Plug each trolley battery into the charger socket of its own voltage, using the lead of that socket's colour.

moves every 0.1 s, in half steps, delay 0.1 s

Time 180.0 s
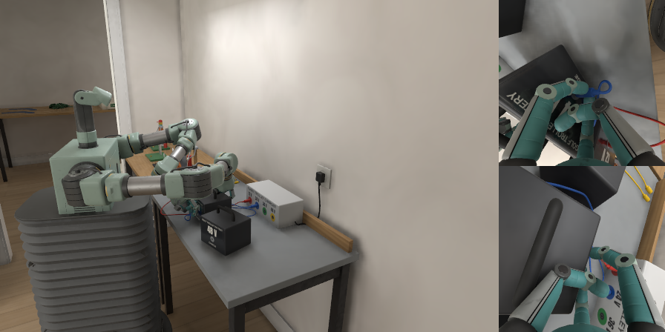C518 R471647590489582556590484540031t500528602i518510647m481511647e458593488 L441661571543586527426550455021t500472602i511509638m489507638e431581617

Rm502498499
Ri500496499m502494498
Rt500499502i500493499m502490497
Rt500498503i499490498m502487496
hold
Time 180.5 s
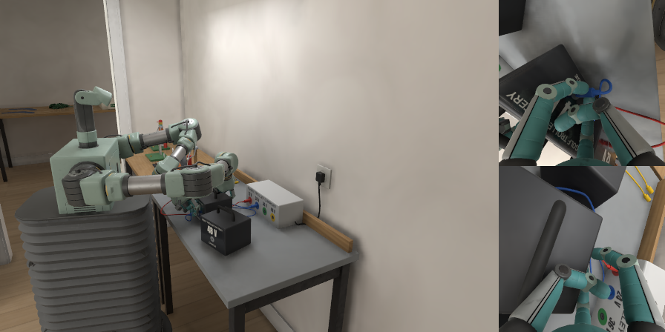C518 R471647590488582556590485541035t500529601i518514647m482514647e458593489 L442661572543586527427550454021t500472602i511509638m489507638e431580618

hold
Rt500499500i500495499m501494499
Ri500492499m501491499
Rt500499499i499489498m501488498
Ri499485497m502483497
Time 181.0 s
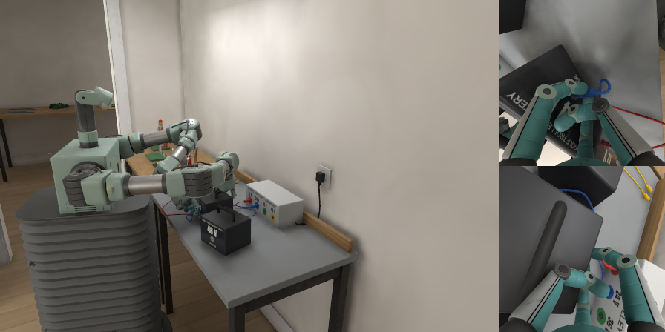C518 R472647590489582556590485541035t500529602i518514647m481515647e458592489 L443661572543586527427551454020t500472602i511507639m489505639e431580618

Rt500498502i499482496m502480496
Rt500498504i499479495m503476494
L503496501
R476504492t500501501i498496499m500495498 L506494500
R473504490t500502499i497495498m499494497 L509494501
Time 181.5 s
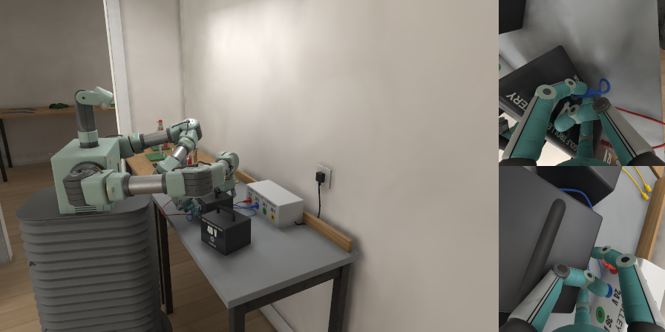C518 R473647590490582557590484540032t500527604i520512647m482512648e458592488 L443661572543586527427551454019t500472602i511506639m489505639e431580618

R473504490t500502498i496494497m498492496 L511492502
Ri496489496m499486495 L511492502
Rt500498501i497483495m500480495
Rt500497503i498477494m502475494
R476508493
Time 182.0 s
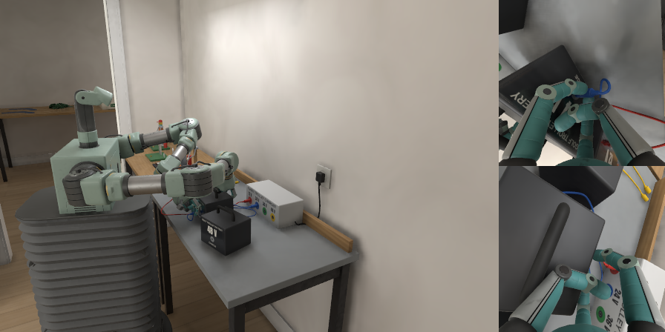C518 R472646589489582557590484541037t500530601i517517647m480517646e458592488 L444661573542586527427550454020t500472602i511507639m488506639e431580618

Rt500499501i501492500m503492500
Rt500500501i502489500m504489501
Rt500501500i502485499m505485500 Lt500500498
Rt500499501i501480497m505479497 L504496501505500490500t500501495
R475510496t500498502i499476495m504474494 L502496499510500480500t500502493
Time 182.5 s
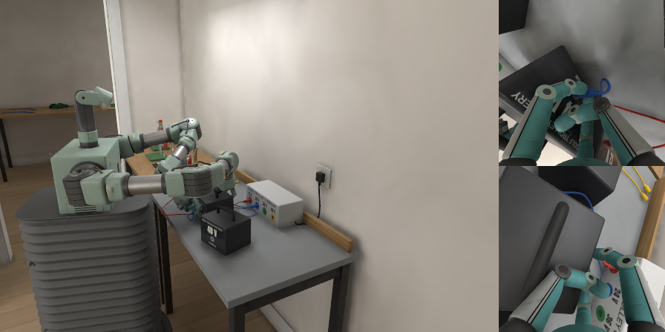C518 R472646589490582556590484540037t500529602i519516648m482517649e458592488 L444660573542586527427550454020t500472602i511506639m488506639e431580618

R477510495t500497503i496474492m504474491 L504496501514500478500t500500498
R477510495 L509494501t500499502
R477508495t500501499i494495496m495493496 L512494504
R477508495i492495495m492492496 L513494506
Ri490493494m489489495 L513494506
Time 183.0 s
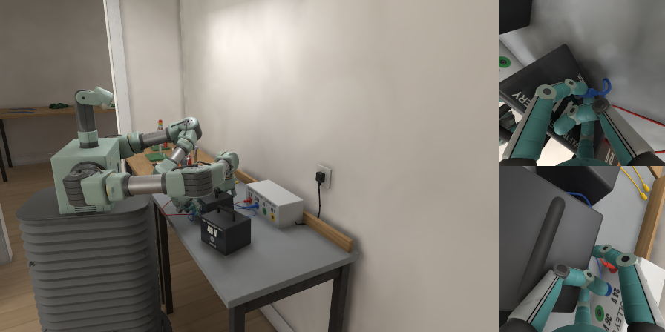C518 R473646590490582557590483540033t500527604i521512648m484514647e458592488 L444660573550581532431559457020t500472599i511507639m488506639e432578612

Ri491487494m493483495 L513494506
R484506497t500498502i494481494m497478495 L508496504
R487506500t500497503i498475495m504474496 L502496499499498498500
R491506503 L495496498498498501500
R493506505t500500501i509490502m511492501 L490496495497500503500
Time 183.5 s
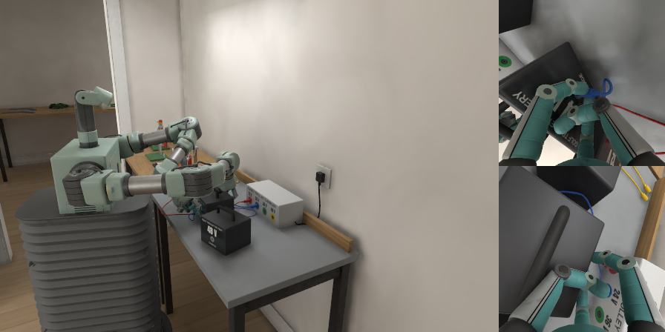C518 R473647590489582557590484541036t500528602i513516645m476515646e458592489 L445660573550581532432559457021t500472599i510508638m488507639e431578612

R494504506t500501499i511489501m513493500 L487496494494500508500
R498502507i513489501m515493499 L485496493494500508500
R502500512i511487499m514491496 L487496494494500508500
R505498513i508489499m510492494 L488496496
R503498509i501493497m499496495
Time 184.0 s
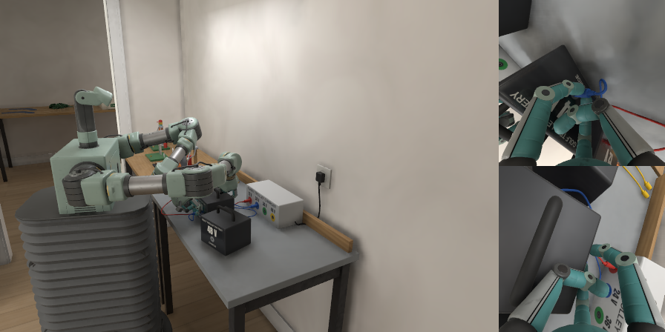C518 R475648591489582556590485540029t500528602i524507648m489508648e458593491 L444661572547584529429555455018t500472599i511502641m488501641e431579614

R500496506
Ri486513499m484508502
Ri485515499m484511504
Ri487515499m492507503
Ri500501500m500501501
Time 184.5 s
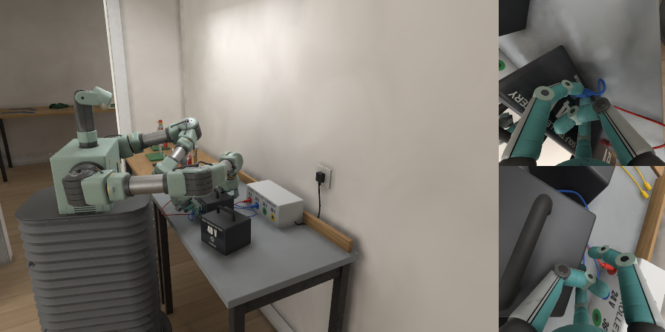C518 R475648592488582556590485541031t500528602i515513646m481510645e459594493 L443661572545584529429554455018t500472599i512501641m489500642e431579615

Ri506495501m504498500
Ri507493501
Ri504496501 L498498501
hold
hold
